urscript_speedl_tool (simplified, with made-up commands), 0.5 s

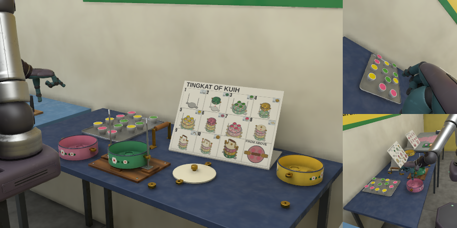R -500 424 1682, 28 93 24, 70 -37 61, 72, tips 15 -12 123, 16 106 124, 6 44 74, -10 40 66, -21 39 59. Base. Camera 659, 0 30 95, 100 1 0

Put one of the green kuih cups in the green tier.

speedl(in_tool([-0.015, 0.072, 0.045, 0.15, 0.02, 0.14]), a=5)
rq_move(153)
set_thumb([0.000, 0.050, 0.002])
set_index([-0.003, -0.046, 0.003])
set_middle([0.000, 0.000, 0.000])
set_ring([0.000, 0.000, 0.000])
set_little([0.000, 0.000, 0.000])
set_base([0.000, 0.000, 0.000])
